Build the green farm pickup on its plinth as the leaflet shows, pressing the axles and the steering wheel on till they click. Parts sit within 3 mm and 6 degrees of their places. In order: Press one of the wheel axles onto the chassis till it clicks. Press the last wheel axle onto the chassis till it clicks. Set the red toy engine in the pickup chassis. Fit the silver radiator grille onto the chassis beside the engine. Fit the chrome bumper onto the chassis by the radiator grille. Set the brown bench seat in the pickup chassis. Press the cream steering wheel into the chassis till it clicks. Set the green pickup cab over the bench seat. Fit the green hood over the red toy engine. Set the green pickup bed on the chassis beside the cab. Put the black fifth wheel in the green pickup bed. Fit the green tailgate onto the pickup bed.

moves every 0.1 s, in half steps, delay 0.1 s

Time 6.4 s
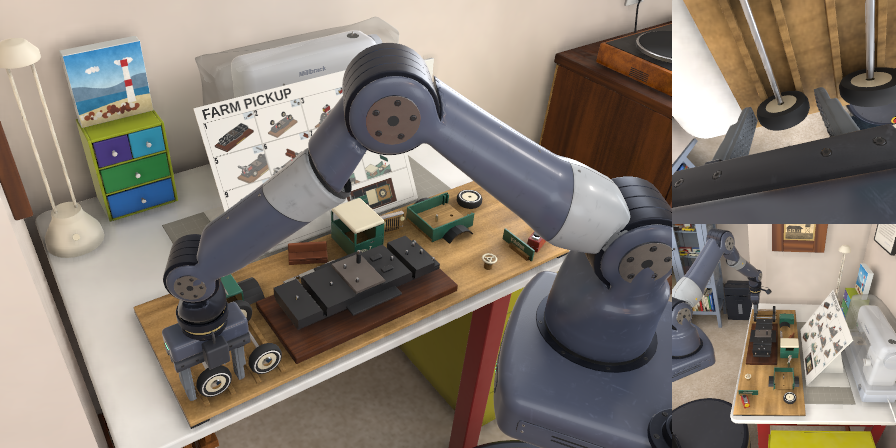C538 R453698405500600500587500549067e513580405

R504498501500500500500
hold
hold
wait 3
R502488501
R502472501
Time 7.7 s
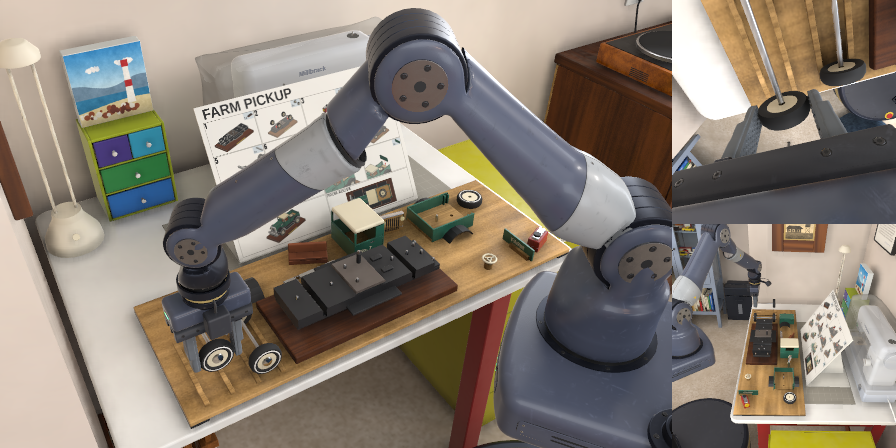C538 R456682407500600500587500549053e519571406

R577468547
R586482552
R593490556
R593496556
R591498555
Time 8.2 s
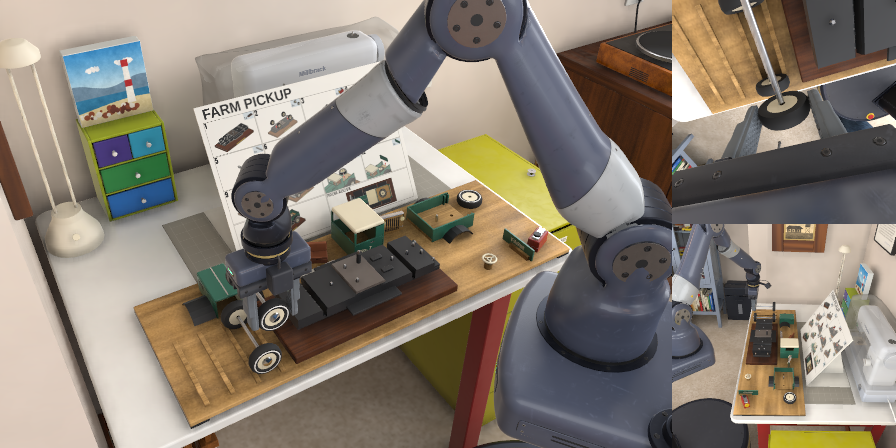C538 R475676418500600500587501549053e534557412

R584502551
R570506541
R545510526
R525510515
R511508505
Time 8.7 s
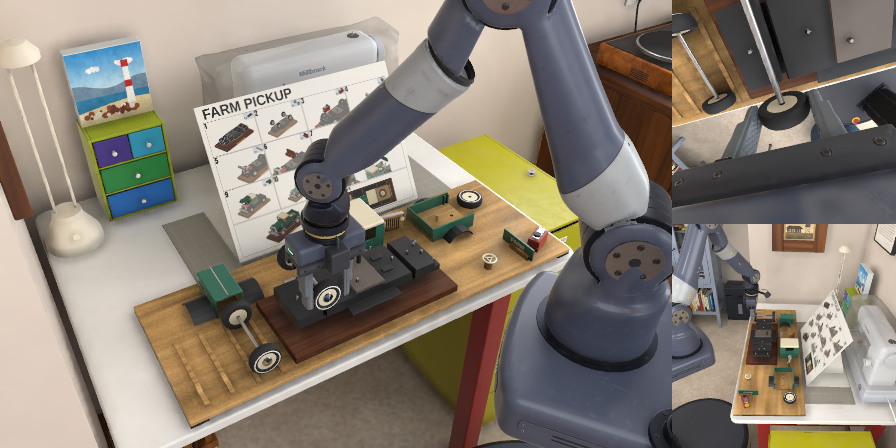C538 R495678430500600500587500550053e543551418

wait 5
R500498500
hold
R500500500
hold
hold
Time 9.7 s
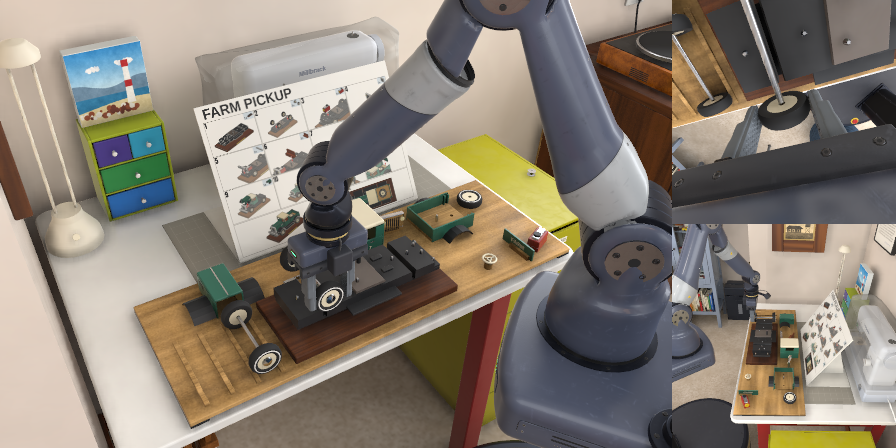C538 R496679430500600500587500550053e543551418

R501512504
R502526507
R503530505
R502528501
R502528499
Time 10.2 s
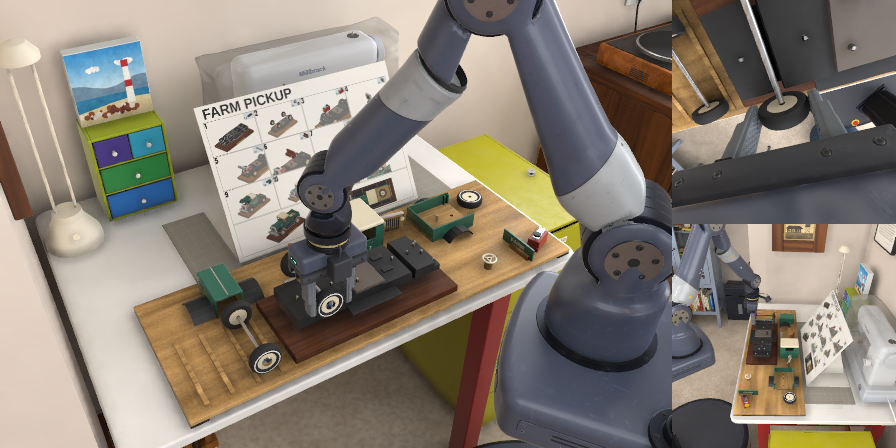C538 R496683431500600500587500550053e540554420

R502528501
R502524501
R502520501
R502518501
R502516501
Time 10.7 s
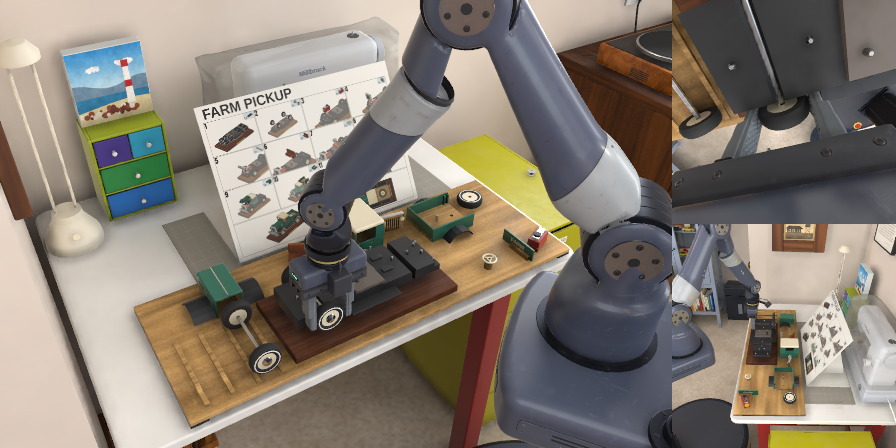C538 R496690431500600500587500550053e534558421

R502512501
R502512501
R502512501
R502516501
hold
hold
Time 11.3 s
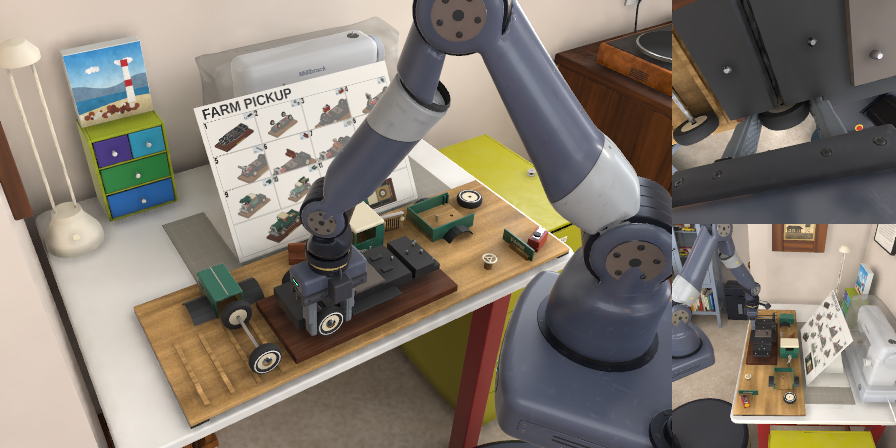C538 R496693431500600500587500550053e533559421

R502508501
R502502501
R502498501
R502494501
hold
hold
R502498501500500500500
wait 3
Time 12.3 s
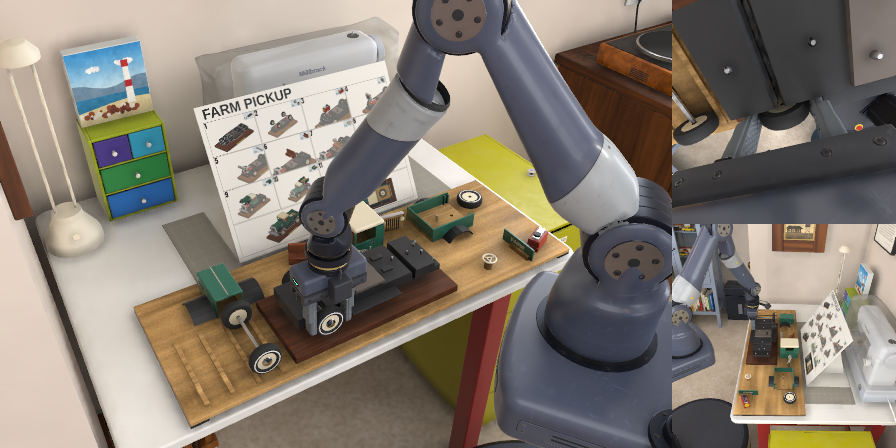C538 R496693431500600500587500550053e533559421

R502498501500500500510
R502498501500500500505
hold
hold
R502494501
R502480501
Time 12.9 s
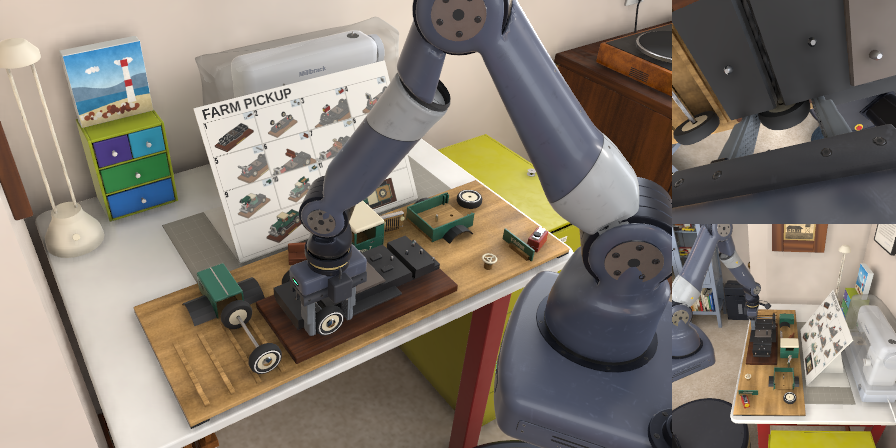C538 R496693431500600500587500550058e533559421

R500462500
R499442498
R490438491
R472454480
R449476468500500500509
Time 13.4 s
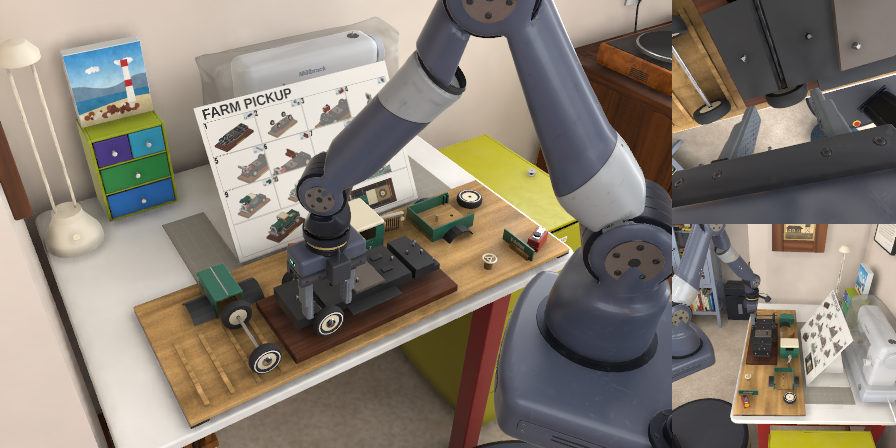C538 R495682430499600500587500550058e540553419

R429500454
R421516448
R424524451
R440526461
R466524479
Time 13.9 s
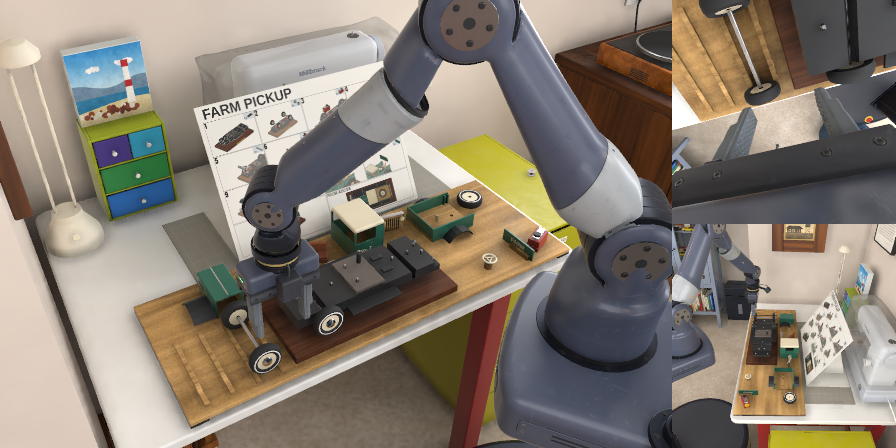C538 R476682418500600501587500549067e531559412

R487518493500500500500
R499508498
hold
R502498501
hold
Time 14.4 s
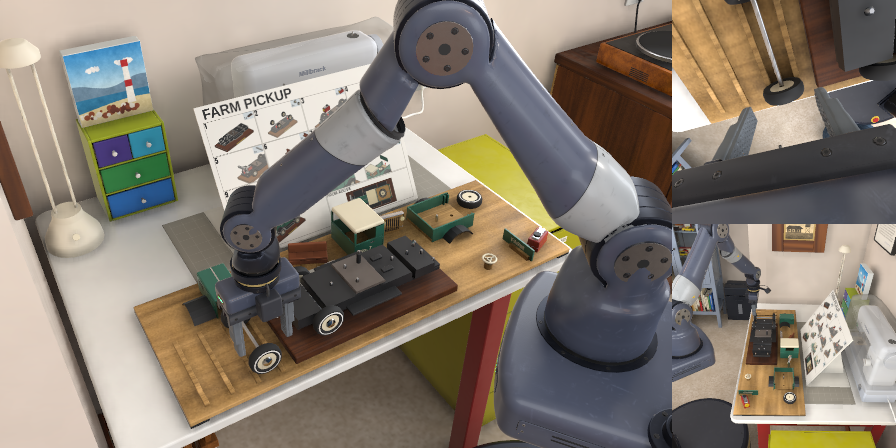C538 R471686415500600501587499550067e526564411

R502502501
R501512502
R501522502
R501528502
R502532501
R502534501
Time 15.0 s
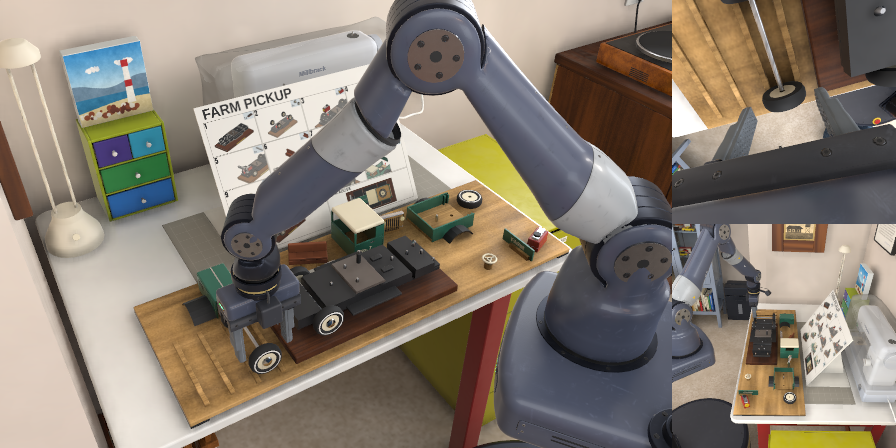C538 R471690416500600501587499550067e524566411

R502530501
R502522501
R504514501
hold
hold
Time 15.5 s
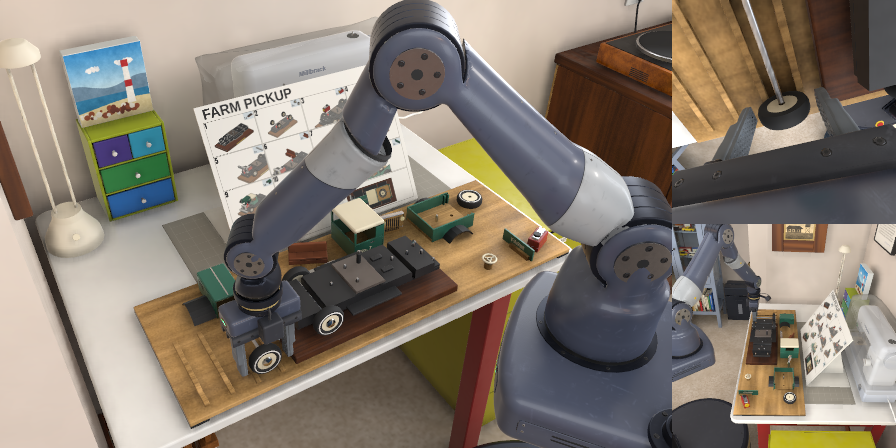C538 R471698416500600501587499550067e520571411

R502498501499500502474
hold
hold
hold
hold
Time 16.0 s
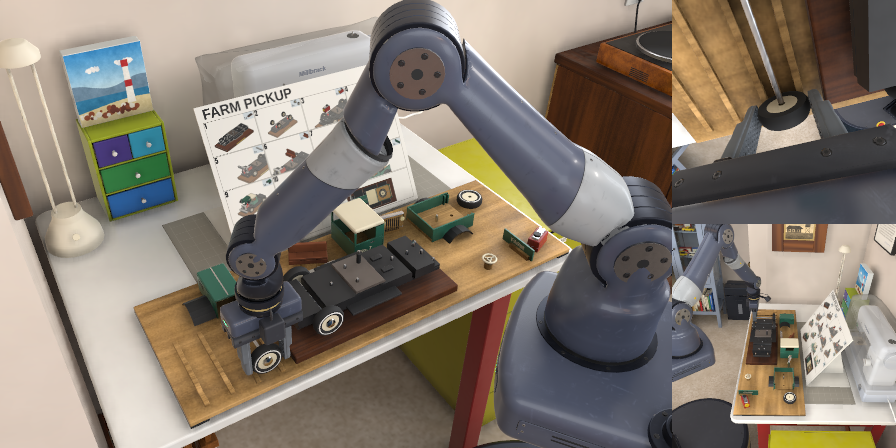C538 R471698416500600500587500550053e520571412

hold
R500486500
R502472501
R507452504
R514436508
R527424515
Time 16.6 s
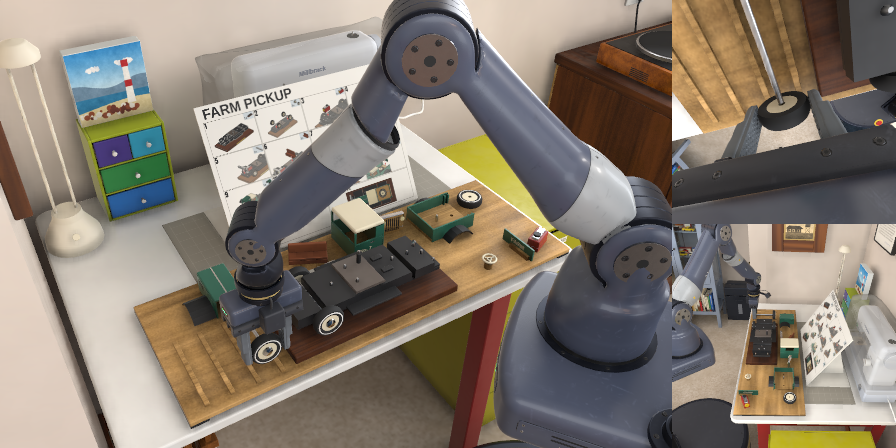C538 R472690416499600500587500550053e523567411

R541426525
R559438536
R573454544
R584478551
R591494555
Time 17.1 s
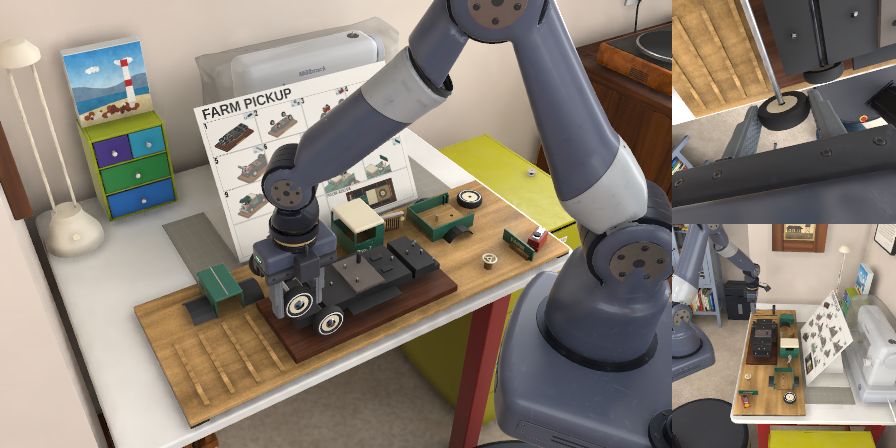C538 R486675425499600500587501550053e539553414

R591502555
R595504556
R595504556
R592504557
R594506558
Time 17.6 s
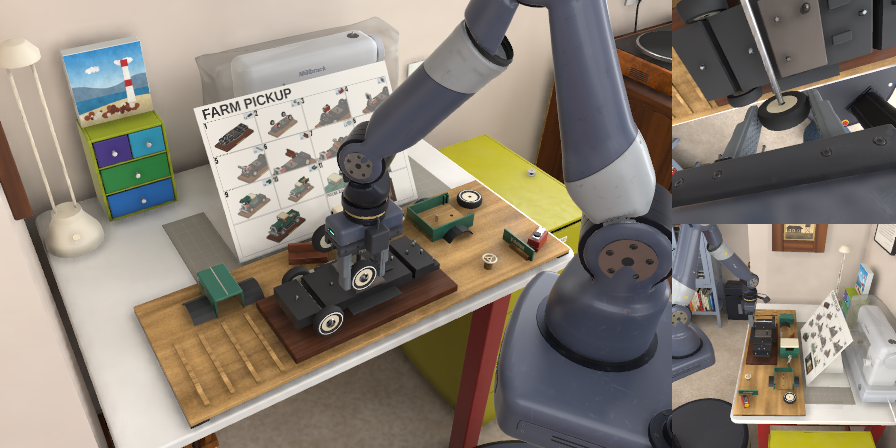C538 R512676440499600500587501550053e553546421

R589508554
R578514548
R563518537
R543518526
R521514514
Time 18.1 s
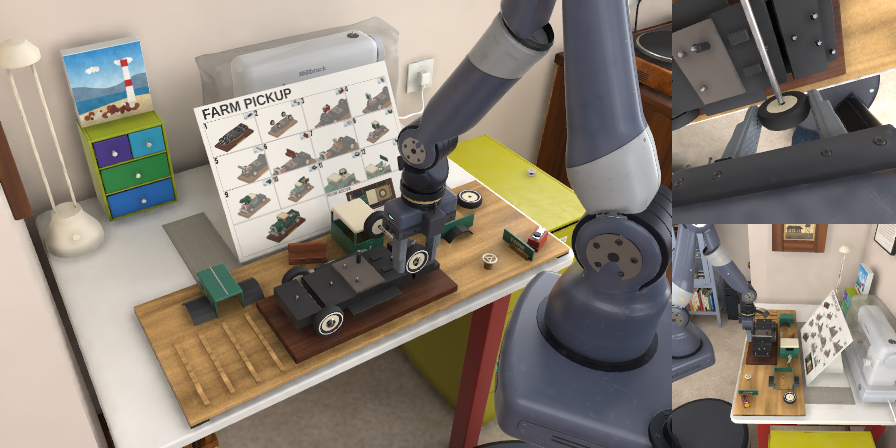C538 R533679452499600500587501550053e562545429

R509510506501498498500
hold
hold
hold
R501504498501502502500
R501512498
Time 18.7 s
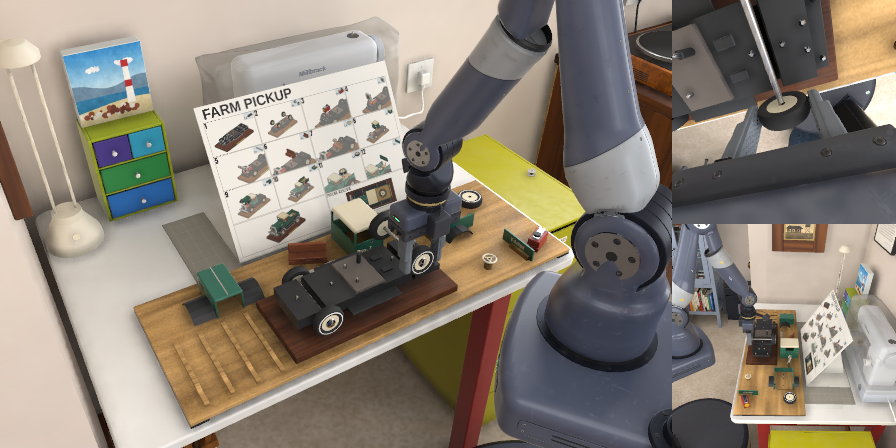C538 R534681453500600500586500550053e561545431

R500520500
R500526500
R500528500
R502528501
R502526501
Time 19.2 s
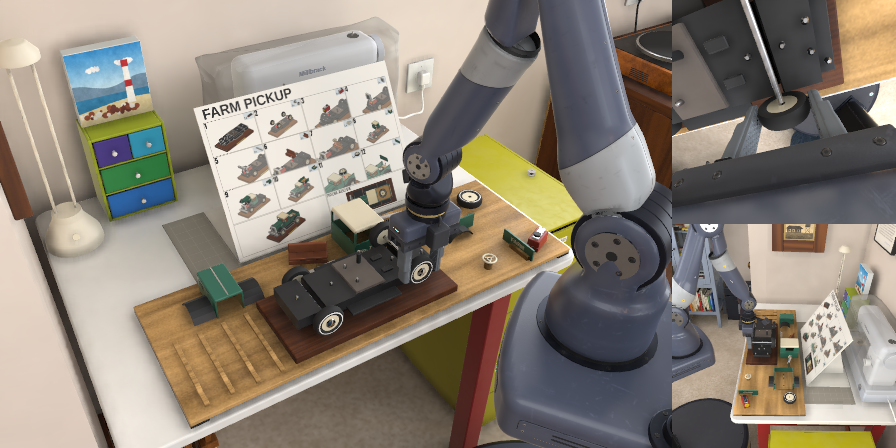C538 R534687453499600500587500550053e556549435

R500522500
R500518500
R502514501
R502512501
R500512500
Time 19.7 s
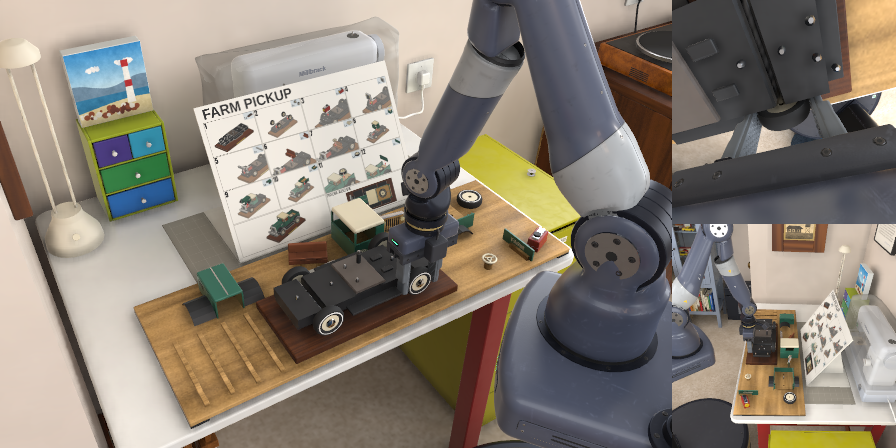C538 R534693453499600500587500550053e551553439

R500514500
R500516500
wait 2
R500510500
R500502500
R502498501
